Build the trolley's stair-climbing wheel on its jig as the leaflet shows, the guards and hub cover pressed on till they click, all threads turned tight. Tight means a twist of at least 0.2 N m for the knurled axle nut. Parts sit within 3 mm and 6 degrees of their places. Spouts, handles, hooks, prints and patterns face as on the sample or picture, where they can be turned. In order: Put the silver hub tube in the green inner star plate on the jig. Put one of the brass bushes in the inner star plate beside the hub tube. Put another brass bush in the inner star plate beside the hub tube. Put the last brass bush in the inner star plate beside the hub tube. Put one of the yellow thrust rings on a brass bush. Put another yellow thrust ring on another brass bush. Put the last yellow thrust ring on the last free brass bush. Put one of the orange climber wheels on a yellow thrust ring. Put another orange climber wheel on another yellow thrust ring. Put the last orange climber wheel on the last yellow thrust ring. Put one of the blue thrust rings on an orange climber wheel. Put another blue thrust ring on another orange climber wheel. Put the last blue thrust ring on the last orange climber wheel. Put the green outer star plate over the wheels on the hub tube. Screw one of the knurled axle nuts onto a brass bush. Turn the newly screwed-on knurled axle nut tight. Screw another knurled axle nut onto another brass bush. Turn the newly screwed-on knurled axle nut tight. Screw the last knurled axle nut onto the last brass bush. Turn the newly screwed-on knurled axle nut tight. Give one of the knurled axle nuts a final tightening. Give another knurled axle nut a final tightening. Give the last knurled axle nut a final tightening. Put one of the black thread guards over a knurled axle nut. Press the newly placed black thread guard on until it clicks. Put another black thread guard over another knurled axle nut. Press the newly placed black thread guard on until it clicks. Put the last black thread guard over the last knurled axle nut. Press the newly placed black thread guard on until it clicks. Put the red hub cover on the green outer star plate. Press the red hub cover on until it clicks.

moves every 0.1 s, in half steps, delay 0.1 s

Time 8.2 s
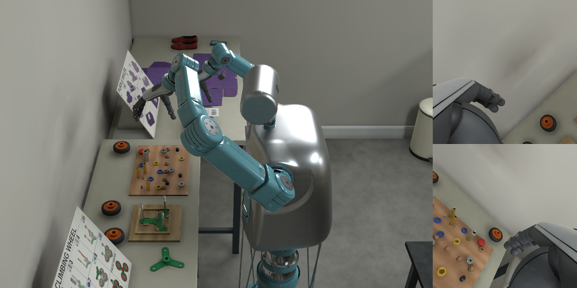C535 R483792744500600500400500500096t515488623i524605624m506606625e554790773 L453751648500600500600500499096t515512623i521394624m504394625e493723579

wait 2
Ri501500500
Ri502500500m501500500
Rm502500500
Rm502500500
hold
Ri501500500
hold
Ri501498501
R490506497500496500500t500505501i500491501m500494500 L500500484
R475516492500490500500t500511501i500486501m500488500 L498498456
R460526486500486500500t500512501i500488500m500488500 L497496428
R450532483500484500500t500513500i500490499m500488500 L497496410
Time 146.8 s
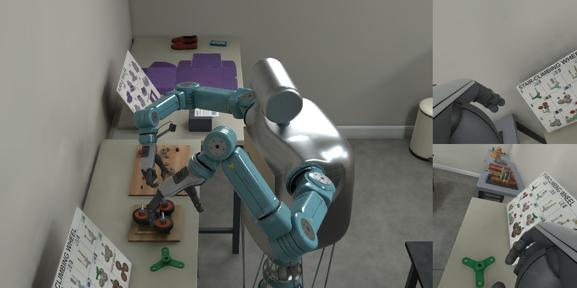C535 R457798621539591489461506408018t517524607i517570608m507544574e478767712 L479725502500600500596500529096t515512623i521394624m504394625e547729486

R500464500e506470495 L500464500e496468502
R500460500e505470493 L500458500e494466505
R500456498e505468493 L498458500e492464505
R498456500e505468493 L498456500e492464505
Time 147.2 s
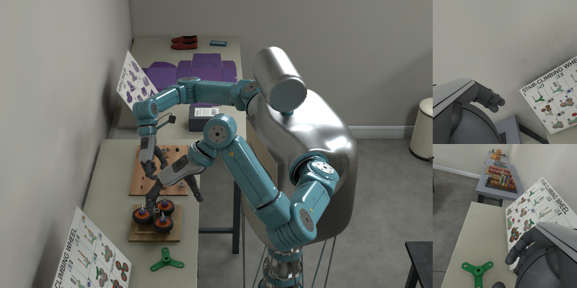C535 R457789621539591489461506408018t517524607i517570608m507544574e479760711 L479716502500600500596500529096t515512623i521394624m504394625e546721487

R498460500e505470493 L498458500e490466505
R500464500e505474493 L498464498e492472505
R500476500e507482493 L498476498e494480503
R500488500e505496493 L498488500e490494503
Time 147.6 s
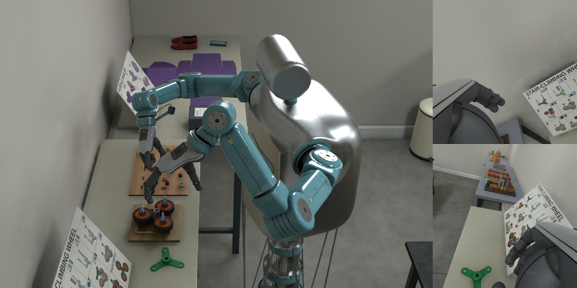C535 R457782621540591489461506408018t517524607i517570608m507544574e480755710 L479709502500600500596500529096t515512623i521394624m504394625e544715488

R500496498e502504496 Le490504503
hold
hold
hold
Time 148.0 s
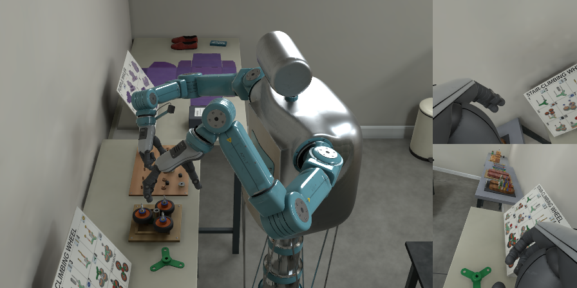C535 R456782621540591489461506408018t517524607i517570608m507544574e480756709 L479709502500600500596500529096t515512623i521394624m504394625e543716488

R502502498
R503524486503500506500t499496500i499504500
R505548471503498512500
R508572457503498516500
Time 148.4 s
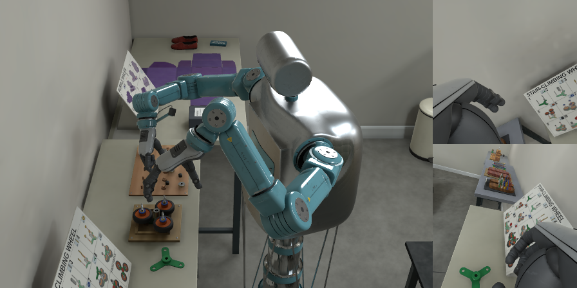C535 R457787618536593491461506408022t517521607i516573608m507544574e480758707 L479709502500600500596500529096t515512623i521394624m504394625e543716488

R509586447503498516500
R511592443503498516500i500501499
R509594443504498518500
R509596445504498518500
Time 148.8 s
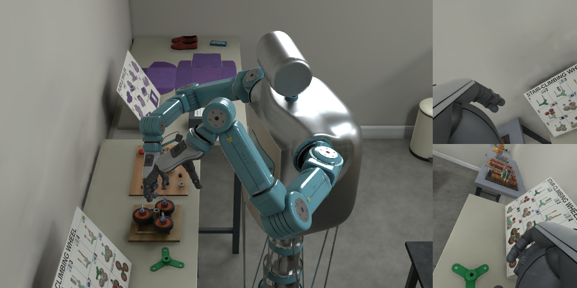C535 R458806607525597494462504407024t516520607i516574608m507544574e480767699 L479709502500600500596500529096t515512623i521394624m504394625e543716488

R509596445503498516500
R511596445503498516500
R509598445502498518500
R509596449502498518500
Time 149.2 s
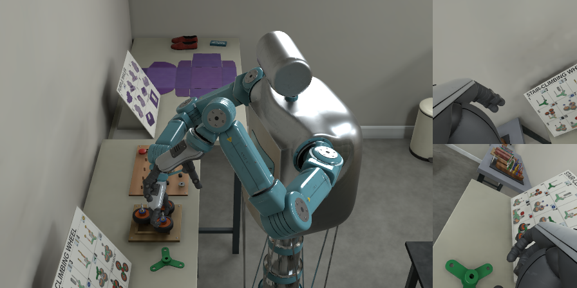C535 R460827595513599497464502407024t516520607i516574607m507544574e482777688 L479709502500600500596500529096t515512623i521394624m504394625e543716488

R510590453504498518500
R507576463504500518500
R506560473503500516500
R503534488
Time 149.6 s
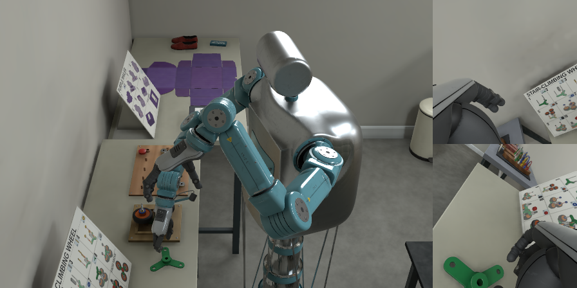C535 R461844587502600500465501406024t516520607i516574607m507544574e486785679 L479709502500600500596500529096t515512623i521394624m504394625e543716488

R502510496500500504500
hold
R500500500
R498504500
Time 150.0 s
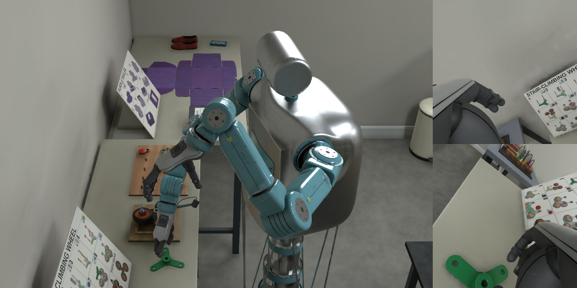C535 R461845586500600500465500406024t516520607i516574607m507544574e487785678 L479709502500600500596500529096t515512623i521394624m504394625e543716488

R498524500
R500544500
R500550500
R500546500500498500500
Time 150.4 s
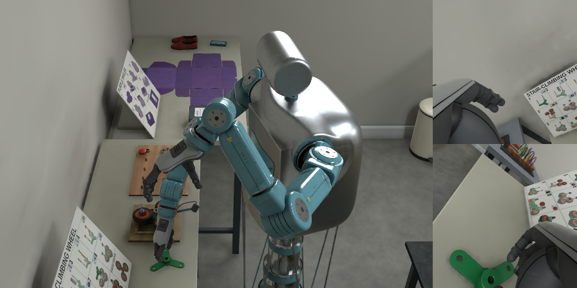C535 R461853586500600500465500406024t516520607i516574607m507544574e489787676 L479709502500600500596500529096t515512623i521394624m504394625e543716488

R500536500
R500524500
R500512502
hold
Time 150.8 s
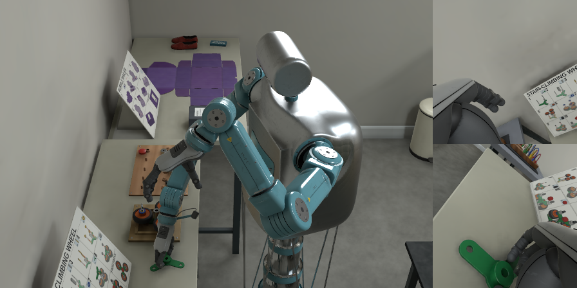C535 R461858586500600500465500406024t516520607i516574607m507544574e490789674 L479709502500600500596500529096t515512623i521394624m504394625e543716488

hold
hold
Rt501505500i501495500
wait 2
Ri500495501
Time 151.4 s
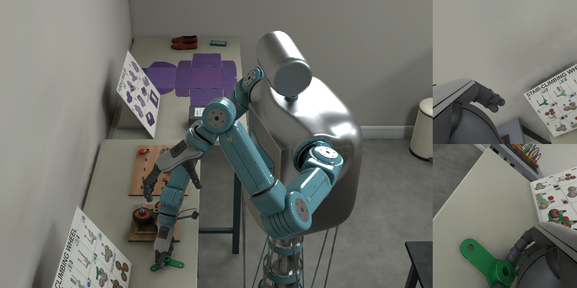C535 R461858586500600500465500406018t517524607i517570607m507544574e490789675 L479709502500600500596500529096t515512623i521394624m504394625e543716488

Rt500502500
Rt499497500i500498500
Rt500500499i501498498
Rt500504498i501496497m500500497
Rt501508497i501494497
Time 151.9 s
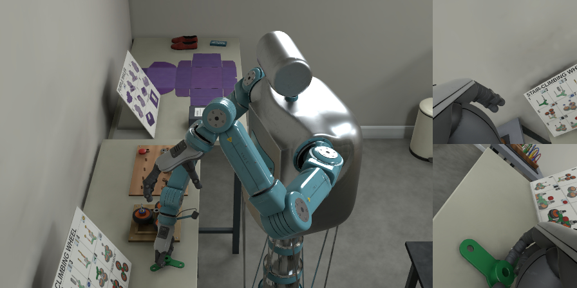C535 R461858586500600500465500406017t517523607i518567607m507544574e490789675 L479709502500600500596500529096t515512623i521394624m504394625e543716488

Rm500500497
R500490498t501507498i501493498m500500497
R500476498498502500500m500500497e491490509
R498454504500508500500t500507498i501492498m500500497
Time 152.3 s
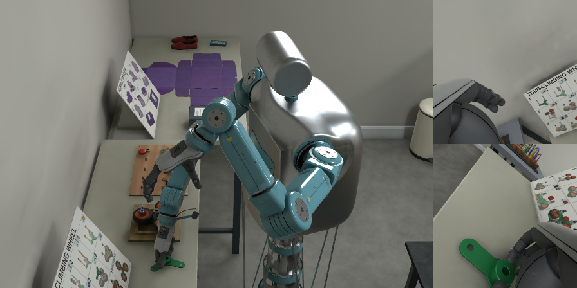C535 R461858586500600500465500406014t517526606i517567607m507544570e490789675 L479709502500600500596500529096t515512623i521394624m504394625e543716488

R497432510500520500500m500500497
R494416523500528500500
R488412545500530500500m500500497
R482418566500530500500
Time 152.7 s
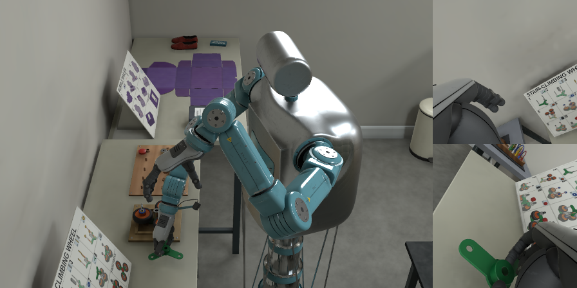C535 R460842590500600500451500413014t517526607i517566608m507544567e489786683 L479709502500600500596500529096t515512623i521394624m504394625e543716488

R478432584500530498500m500500497 L500500500
R477448597500530498500
R474464603502530500500
R474478605502530500500
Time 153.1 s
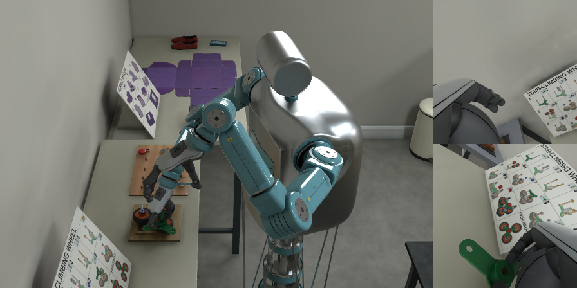C535 R455829608500600499433499426014t517526607i517567608m507544563e491781700 L479709502500600500596500529096t515512623i521394624m504394625e543716488

R474490603500530500500
R476504591500530500500e524472562
R481516572500530500500
R488518545502524500500
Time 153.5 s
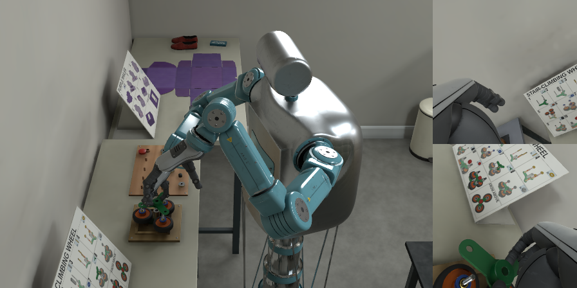C535 R450828629500600499418499443014t517526607i517567608m507544563e497776713 L479709502500600500596500529096t515512623i521394624m504394625e543716488

R496510518
R498502504
hold
hold
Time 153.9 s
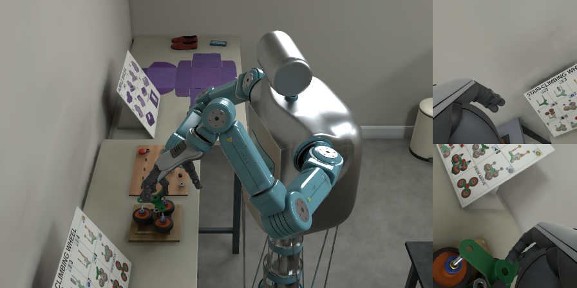C535 R449830633500600500414500449014t517526607i517567608m507544563e498776714 L479709502500600500596500529096t515512623i521394624m504394625e543716488

R500510502494498499500
R500520502488496499500
R500524504490496499500
R502524502
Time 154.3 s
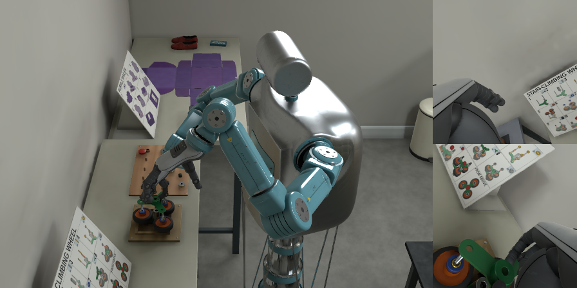C535 R449833634501600494415498447014t517526607i517567608m507544563e499776715 L479709502500600500596500529096t515512623i521394624m504394625e543716488

R502528500
R502534498
R500534500
R500528500
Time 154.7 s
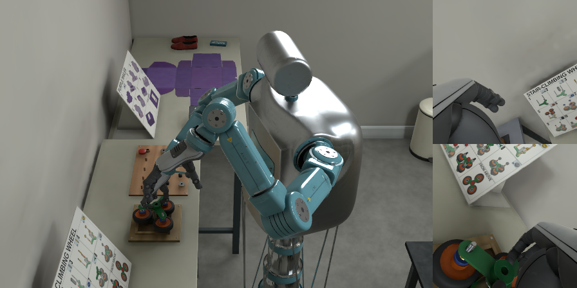C535 R449840633501600494415498447014t517526607i517566608m507544563e501779714 L479709502500600500596500529096t515512623i521394624m504394625e543716488

R500516500
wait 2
Rt500505498i501494497m500501500
Rt500502499i500498499
R500500500t500499500i500501500m500499500
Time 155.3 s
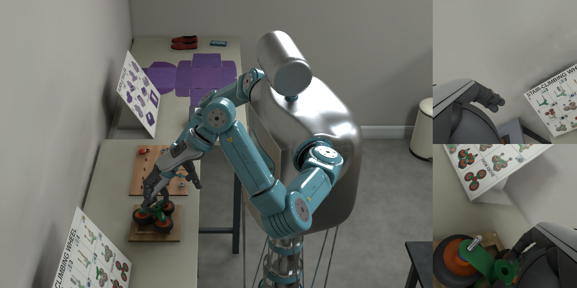C535 R449842633501600494415498447014t517526607i517567608m507544563e501780714 L479709502500600500596500529096t515512623i521394624m504394625e543716488

R500498500t500498500i500501500m500499500
R500488500t500497500i500502500
R500474500t500497500i500502500
R500464500t499496500i499504500
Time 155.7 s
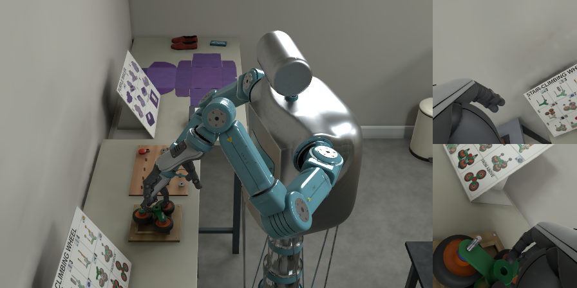C535 R449840633501600494415497447017t517524607i517569608m507544563e501779714 L479709502500600500596500529096t515512623i521394624m504394625e543716488

R500460500t499498500m500500505
R500462500m500500506
R500470500m500501507
R500482500m499500506
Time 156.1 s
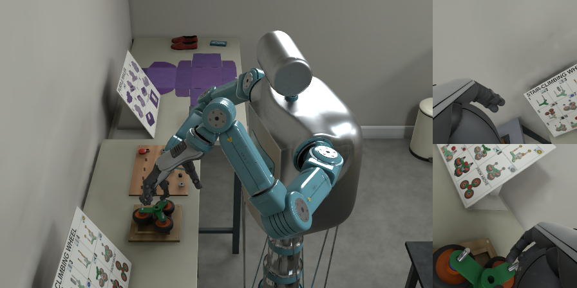C535 R449833633501600494415497447021t516521607i517572608m507543567e500776716 L479709502500600500596500529096t515512623i521394624m504394625e543716488

Rm499500505
hold
hold
Rt501500501i500501502m500500502
Rt501495508i500508510m500501512
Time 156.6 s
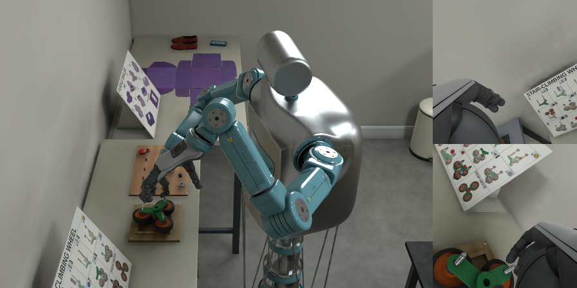C535 R449831633501600494415498447022t516521607i516573608m506544574e499776716 L479709502500600500596500529096t515512623i521394624m504394625e543716488

Rt503484516i501520516m499513534
Rt499473515i505528513m499543547
Rt500473508i506521506m501558538
Rt499481501i506510501m502548518
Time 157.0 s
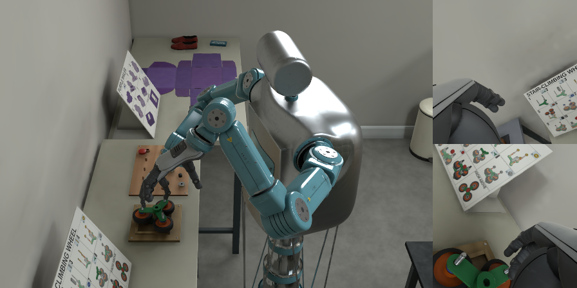C535 R449831633501600494415498447078t517497624i520601625m505579623e499776716 L479709502500600500596500529096t515512623i521394624m504394625e543716488

Rt498491499i504505499m502528502
hold
Ri501503500
Rm500501500
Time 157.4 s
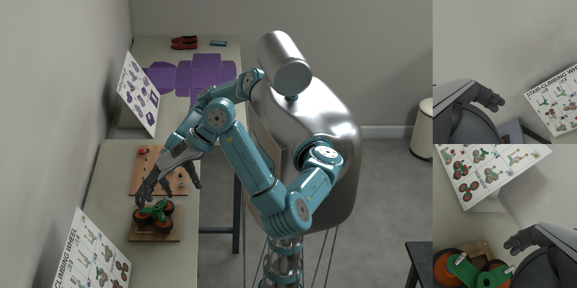C535 R449831633501600494415498447096t515488623i524606624m507606625e499776716 L479709502500600500596500529096t515512623i521394624m504394625e543716488

hold
Rt500504501i500496501m500498500
R503492508500488500500t500512501i500489501m500492500
R506480518502474500500t500517501i500485501m500487500
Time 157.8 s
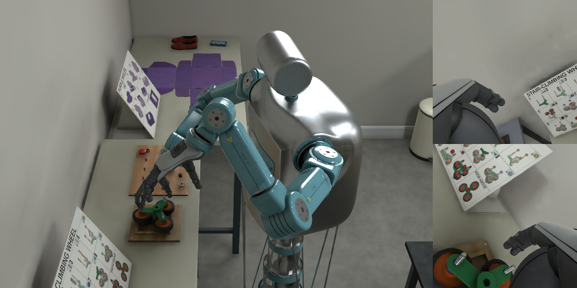C535 R449830633501600494416498446096t515490623i524604625m507605625e499776716 L479709502500600500596500529096t515512623i521394624m504394625e543716488

R511478533502466500500t500515500i500487500m500487500
R519484548502462500500t500513500i500488500m500487500
R524492560502460500500t500513500i500488500m500488500
R527498568500462500500t500514500i500488500m500488500
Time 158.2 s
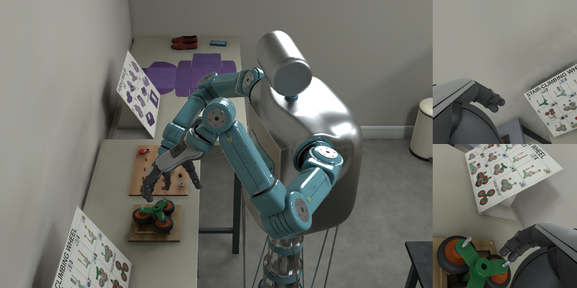C535 R453826643502600496435498424060t515510624i524584625m507587625e501762726 L479709502500600500596500529096t515512623i521394624m504394625e543716488

R527504570500462500500t500512500i500488500m500488500
R527508572502462500500t500504500i500495500m500488500
R527512570502462502500t500501500i500495500m500495500
R527514570502462502500t500502500i500497500m500495500
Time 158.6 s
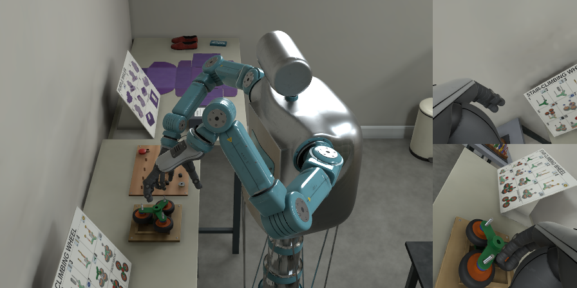C535 R459828659502600498458499409039t515520624i524574625m507573625e506750734 L479709502500600500596500529096t515512623i521394624m504394625e543716488

R527518570502462500500
R527520568500460500500
R526524566500460500500t500499500m500499500
R526528564500460502500t500501500i500499500m500499500
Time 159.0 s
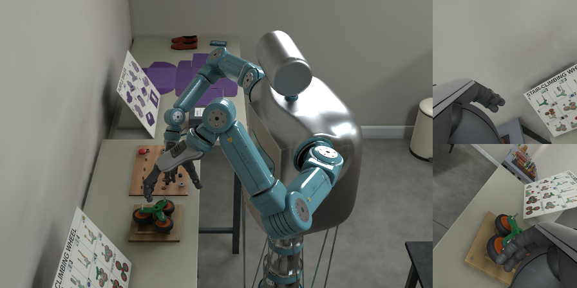C535 R465832673502600499485499401034t515522624i524572625m507571625e509745737 L479709502500600500596500529096t515512623i521394624m504394625e543716488

R523530556500462502500t501507499i500496499m500497499
R518534546500462502500t500499500i500499500m500501500
R513534535502460502500t500499500i500501500m500501500
R508534521502460502500
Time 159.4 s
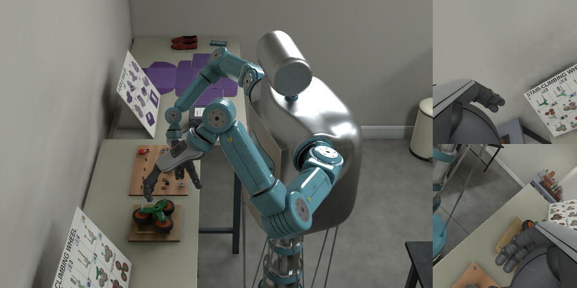C535 R469839684500600499513499401032t515523624i524570625m507571625e509748737 L479709502500600500596500529096t515512623i521394624m504394625e543716488

R505524510502472500500
hold
hold
R500500500
